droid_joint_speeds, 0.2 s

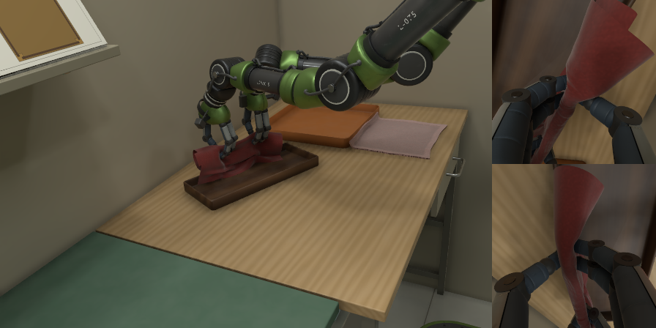R joints -20 31 68 -27 -69 -131, 689 -51 83, 1 4 -100, -90 43 1, 3, tips 0 -16 144, 12 5 145, -12 5 146. L joints -14 39 54 -8 -55 -164, 739 59 82, -3 -4 -100, 100 -2 -3, 0, tips 0 5 144, 12 -9 145, -12 -11 146. Torso joints 656. Base. Camera 37 1024 593, 49 -76 -42, -86 -50 -10

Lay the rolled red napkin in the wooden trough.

[-0.10, -0.16, 0.00, -0.09, 0.11, 0.17, 1.00, 0.000, 0.000, 0.000, 0.000, 0.000, 0.000, 0.000, 0.000, 0.000, 0.03, -0.24, 0.16, 0.03, 0.08, -0.02, 1.00, 0.000, 0.000, 0.000, 0.000, 0.000, 0.000, 0.000, 0.000, 0.000, 0.000, 0.000, 0.000, 0.00]
